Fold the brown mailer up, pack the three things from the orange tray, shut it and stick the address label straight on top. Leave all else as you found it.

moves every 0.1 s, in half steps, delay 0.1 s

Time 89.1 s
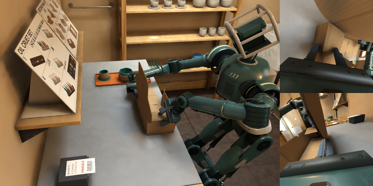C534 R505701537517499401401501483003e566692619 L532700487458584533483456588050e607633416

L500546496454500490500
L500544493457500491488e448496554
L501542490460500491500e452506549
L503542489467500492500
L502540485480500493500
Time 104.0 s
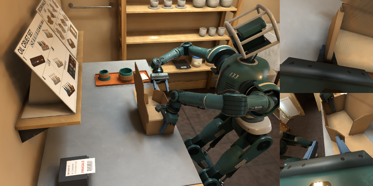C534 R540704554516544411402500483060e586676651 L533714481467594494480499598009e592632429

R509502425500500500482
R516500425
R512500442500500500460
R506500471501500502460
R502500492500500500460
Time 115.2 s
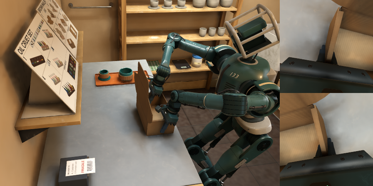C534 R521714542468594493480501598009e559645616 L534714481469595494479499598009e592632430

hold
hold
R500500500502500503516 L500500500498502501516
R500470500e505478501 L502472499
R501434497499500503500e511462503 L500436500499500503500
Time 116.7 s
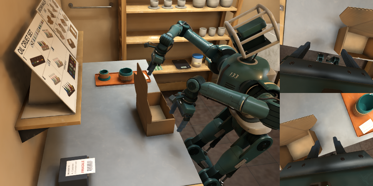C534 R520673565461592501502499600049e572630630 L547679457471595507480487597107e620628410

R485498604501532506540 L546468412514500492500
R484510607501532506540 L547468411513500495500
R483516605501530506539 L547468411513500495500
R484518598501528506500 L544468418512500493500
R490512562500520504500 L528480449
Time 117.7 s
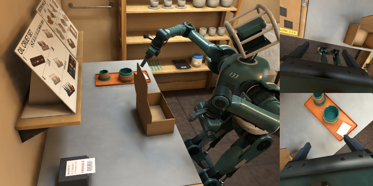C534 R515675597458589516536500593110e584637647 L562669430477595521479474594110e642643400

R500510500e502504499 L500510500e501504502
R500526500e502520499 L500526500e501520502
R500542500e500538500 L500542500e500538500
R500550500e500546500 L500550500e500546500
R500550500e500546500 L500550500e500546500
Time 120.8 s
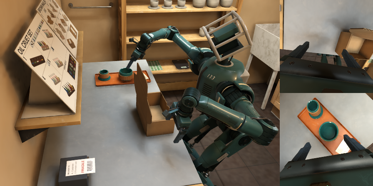C534 R493688615457589516535500594110e562649665 L541682448477595521478474594110e621656419

R473528530
R475552517
R477562509
R479560508
R483550507
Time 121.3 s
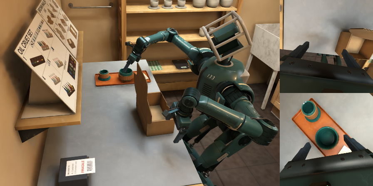C534 R486698620458589516535500594110e561654666 L541682448477595521478474594110e621656419

R485540506
R490526503
R494516501
hold
R498502501
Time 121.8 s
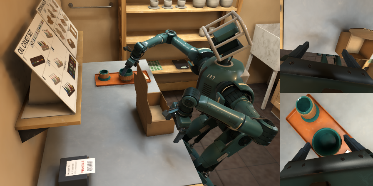C534 R483706622457589515535500594110e560657666 L541682448477595521478474594110e621656419

hold
R500500500502500499460
R500500500502500499460
R502500499500500500460
R500500500500500500460
R500500500500500500490
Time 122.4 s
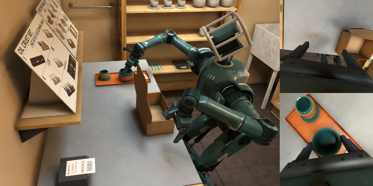C534 R483706622458589516535500594091e560657666 L541682448477595521478474594110e621656419

R500500500500500500490
R500500500500500500490
hold
R502488499
R503468498e504486500
R507444496e505476497
R513428495e508474498
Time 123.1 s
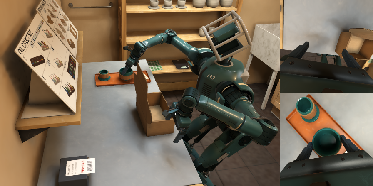C534 R483704621458589516535500594091e560656666 L540682448477595521478474594110e621656419

R513436495e506482499
R508466498e504490500
hold
hold
hold
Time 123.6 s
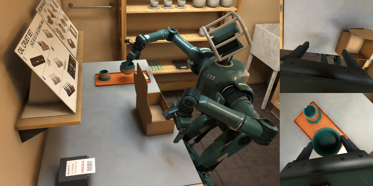C534 R486693621458589516535499594091e561652665 L541682448477595521478474594110e621656419

R504488456
R512478414
R523470393501498502500
R532470397e470462450
R545468404498498501500e479460452
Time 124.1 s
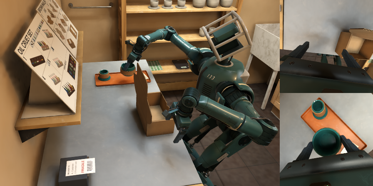C534 R488689607458589516535499594091e555647659 L540682448477595521478474594110e621656419

R555468409e484460454
R564466416500498500500e488462456
R567466421500498500500e490462455
R569468420e492460451
R568470418
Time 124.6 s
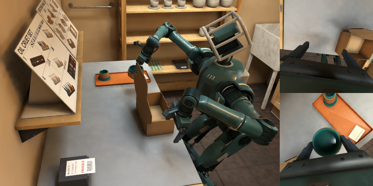C534 R502681584457589515533500594091e551637646 L541682448477595521478474594110e621656419

R560474413499498498500
R552478407
R539488400
R529494397
R520502393498498501500e491480398
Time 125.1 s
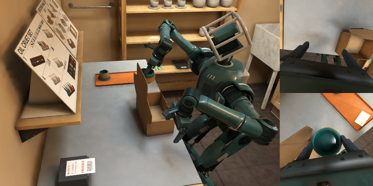C534 R517675561458589515532500595091e548628627 L541682448477595521478474594110e621656419

R514504390
R507508391499498503500
R508514395
R506534413
R503558435500498500500
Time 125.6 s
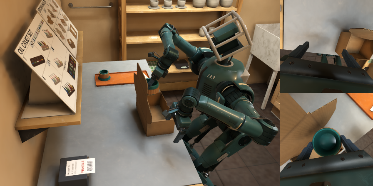C534 R521677533457589515532500595091e546626600 L541682448477595521478474594110e621655419

R500580465
R498592489
R498596501
R499590503
R500564500
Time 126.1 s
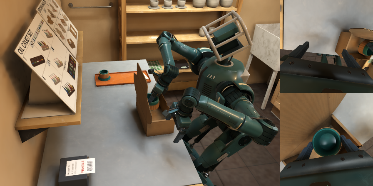C534 R521697524457589514531500595091e542635590 L541682448477595521478474594110e621655419

R500536500
R500514500
hold
R503504501
hold
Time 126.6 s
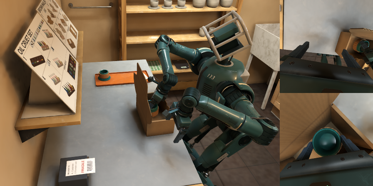C534 R521707524457589515531500595091e541639588 L541682448477595521478474594110e621655419

R500500500500500500500
hold
hold
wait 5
R500498500500500500517
R500500500
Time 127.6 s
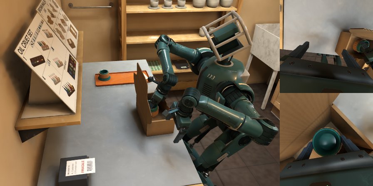C534 R521707524457589515531499595091e541639588 L541682448477595521478474594110e621656419

hold
hold
hold
R500472500
R502430499
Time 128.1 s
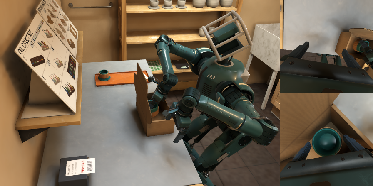C534 R521707524457589515531499595108e541639588 L541682448477595521478474594110e621655419

R499406514497492499500
R492410537499478498500
R480434565500464500500
R475462587500450500500
R470484599502446499500
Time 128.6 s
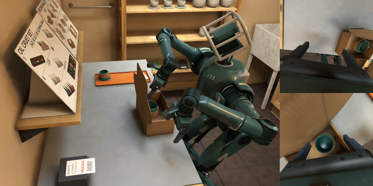C534 R519687531455589507517500599108e543631602 L541682448477595521479474594110e621656419

R468494603502448499500
R461496602502456499500
R455500601500464500500
R448504601500472500500e531542607
R445506600502480499500
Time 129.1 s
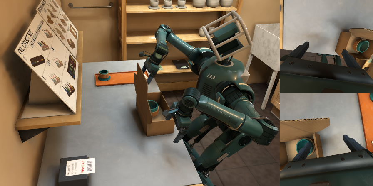C534 R510685557456589488474501597108e545639638 L541682448477595521479474594110e621656419

R441508597503486501500
R438510595501490502496
R434512593500494500500
R431512592
R426512588502502499500e514520524
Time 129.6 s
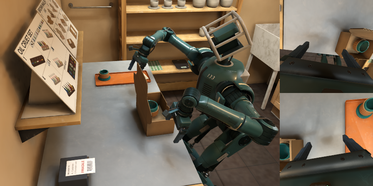C534 R494687582458589482462500592104e553650657 L541682448477595521478474594110e621656419

R422512584503508501500e507512512
R416512582501512502500e499510503
R414514579500516500500
R413514577500518500500
R415514576501518502500
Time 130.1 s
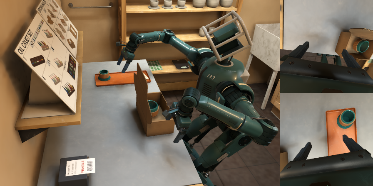C534 R474690604457589485468500595104e554654660 L541682448477595521478474594110e621656419

R415512576501518502500
R414512574501518502500
R433510556501514502500
R467504527
hold
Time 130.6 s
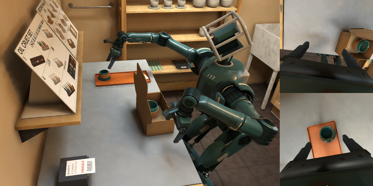C534 R452694623456589492483500599104e547657652 L540682448477595521478474594110e621656419

hold
hold
hold
R490526494500500500486
R479550489
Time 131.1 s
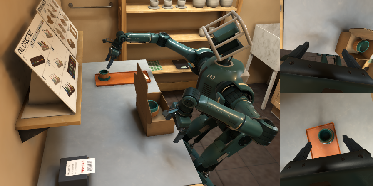C534 R451694623455589493483500599104e546657652 L541682448477595521478474594110e621656419

R474566488
R475558489
R482550492
R485538495
R490526499
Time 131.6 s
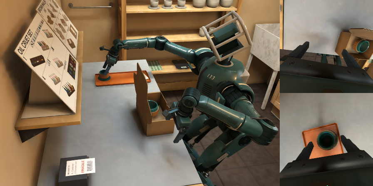C534 R446707621455589492483500599090e542662648 L541682448477595521478474594110e621656419

R495516499
R497508499
hold
hold
R500500500500500500460
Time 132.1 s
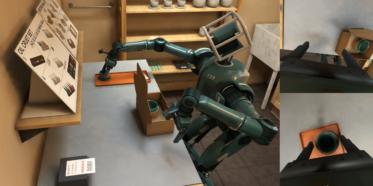C534 R444712621455589492484500599090e541664646 L541682448477595521478474594110e621656419

R500500500500500500460
R500500500500500500460
R500500500500500500460
R500500500500500500460
R500500500500500500490
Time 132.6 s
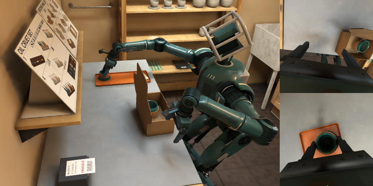C534 R444712621455589492484500599069e541664646 L541682448477595521478474594110e621656419

R500500500500500500490
R500500500500500500490
R500496500
R503478501
R504454500
R510434501e509466504
R515430502
R511450503
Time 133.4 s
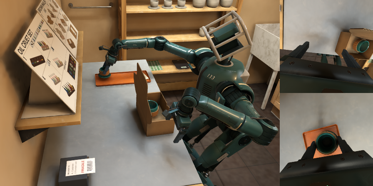C534 R445704621455589492483500599068e542661647 L541682448477595521478474594110e621656419

hold
R500500500
hold
R507496496
R537480480
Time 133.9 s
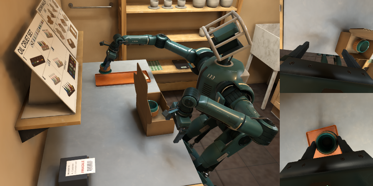C534 R447698621455589493483500599068e543658647 L541682448477595521478474594110e621655419

R571460463
R590448451
R592448450499498498500
R589450450
R590450449
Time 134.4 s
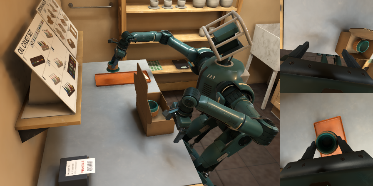C534 R464689612455589493483500599068e551653656 L541682448477595521478474594110e621655419

R593452445
R590456440e517474506
R586464433500498500500e511468496
R582472423
R578480416499498498500
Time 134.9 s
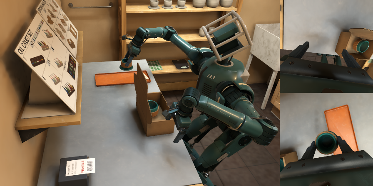C534 R487677597455589492482500598068e556647659 L541682448477595521478474594110e621656419

R573486411
R570494407
R569496405
R567498405500498500500e481460441
R564498404e482458434
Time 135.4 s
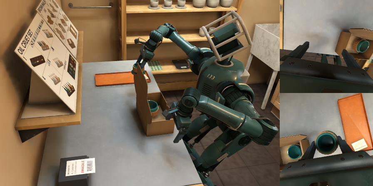C534 R506674575455589492482500598068e552640650 L541682448477595521478474594110e621656419

R557500401e479460422
R550502396e478466411
R537508394498498501500e481472405
R528512390
R520514388
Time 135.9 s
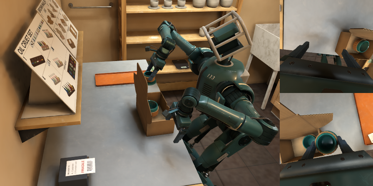C534 R520675548455589492481499598068e547630628 L541682448477595521478474594110e621656419

R513516388
R510516387500498500500
R510516387
R510516387
R506518389
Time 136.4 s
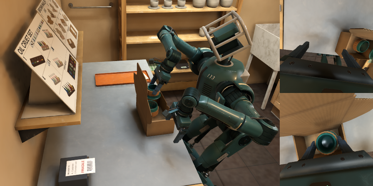C534 R524679519456589492480499598068e544629599 L541682448477595521478474594110e621656419

R506534401498498501500
R506554420
R502578452
R497594483
R496602500e485534490
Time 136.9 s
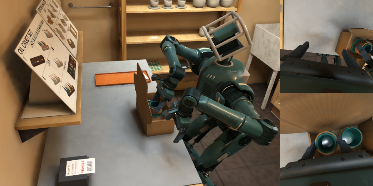C534 R526691496456589491480500598068e547636576 L541682448477595521478474594110e621656419

R497596502
R500570500
R501542502
R501516502
hold
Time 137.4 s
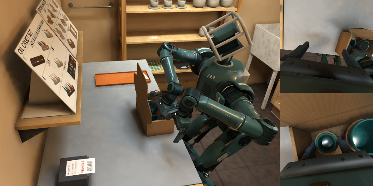C534 R526712496456589491479500598068e544644574 L541682448477595521478474594110e621655419

hold
R500500500500500500500
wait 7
R500500500500500500517
hold
hold
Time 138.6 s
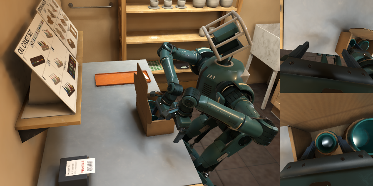C534 R526712496456589491479500598076e544644574 L541682448477595521478474594110e621655419

hold
hold
R500474500
R500432500
R499400503
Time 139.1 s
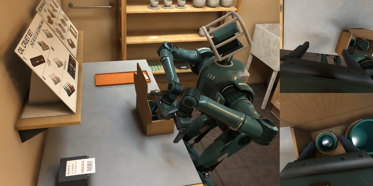C534 R526708496456589491479500598085e544643574 L540682448477595521478474594110e621656419

R500394507
R498414532500508500500
R494444569500516500500
R491470598500522500500
R489484611499524498500
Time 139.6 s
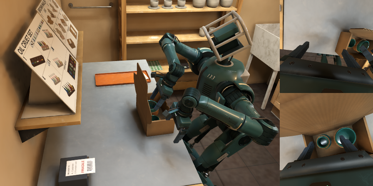C534 R525687506455589494486500599085e546633582 L541682448477595521478474594110e621656419

R490492613500526500500
R489494611500526500500
R489494611502526499500
R490494613502526499500
R492496612502526499500e513490588
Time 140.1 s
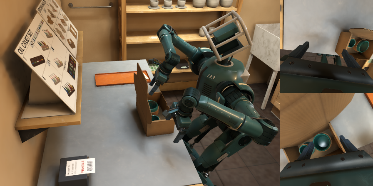C534 R522684538455589505511500599085e544628610 L541682448477595521478474594110e621656419

R491496615502526499511
R490498613500528500500
R490504613500530500500
R490510613502534499500
R491516610501536497500
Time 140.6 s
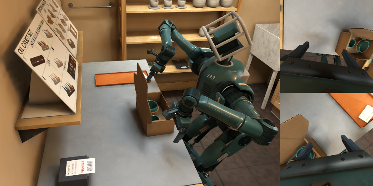C534 R519684567457589516536500593096e549629633 L541682448477595521478474594110e621656419

R491522610500540500500e524518572
R491528610500542500500e525520566
R492532607502542499500
R492534607502544499500
R492534607500544500500
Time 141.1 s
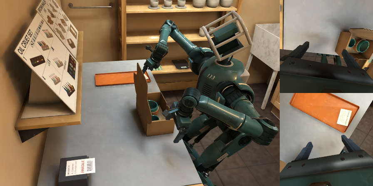C534 R517691593466589529565500576096e554634648 L541682448477595521478474594110e621655419

R493534606500544500500
R492534607502544499500e532536553
R493534606502544499500e533534548
R496526579500534500500
R499512538
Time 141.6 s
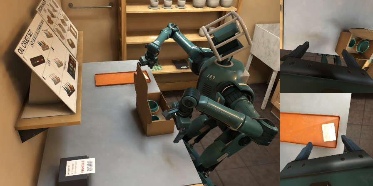C534 R515700620480589540589500545096e562644663 L541682448477595521478474594110e621656419

hold
R499498498
hold
hold
R498518508500500500460
R494536517500502500460
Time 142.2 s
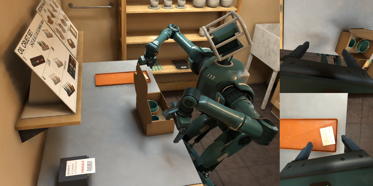C534 R515700623481589541591500542096e563646665 L541682448477595521478474594110e621656419

R494546525502502499460
R493544523502502499460
R493544520500500500460
R492544521501500502464
R495538515
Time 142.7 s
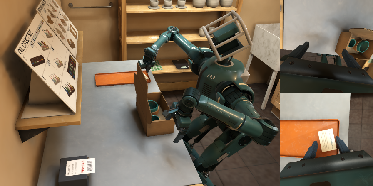C534 R513711628482589542591499541055e564652668 L541682448477595521478474594110e621656419

R499528505500500500500
R500516500
hold
hold
R490502499
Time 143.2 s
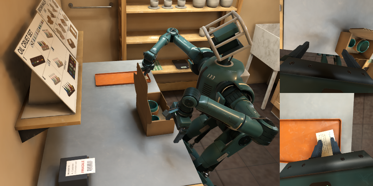C534 R513717630482589542591500541028e564654668 L541682448477595521478474594110e621656419

R479502496
R472504496e485490486
R475504496e488488488
R485504498
R493502500500500500540
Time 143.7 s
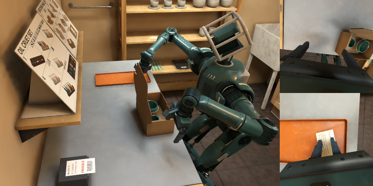C534 R508717629482589542591500541028e561653666 L541682448477595521478474594110e621655419

R499490498500500500540
R501474497498500501540
R504460491498500501540
R509456483500500500540
R510458478502500499533
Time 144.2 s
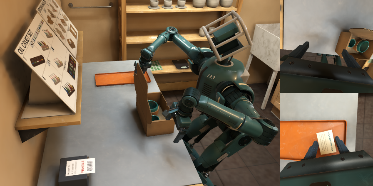C534 R508711627481589541591500541061e561651666 L541682448477595521478474594110e621656419

R510458478500500500500
R508458479
R509460481
R506474487
R501490495
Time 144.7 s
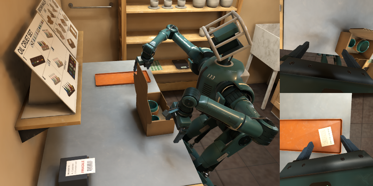C534 R510701622481589541591500541090e561647663 L541682448477595521478474594110e621656419

hold
hold
hold
R494526510500500500492
R490552518e500516507
R485566523
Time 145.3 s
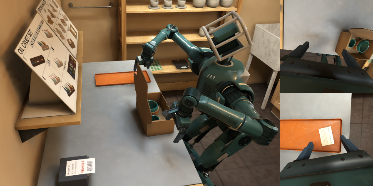C534 R510702622481589541591500541085e560647663 L541682448477595521478474594110e621656419

R487560522
R490550518
R494538513
R496526509
R497516506
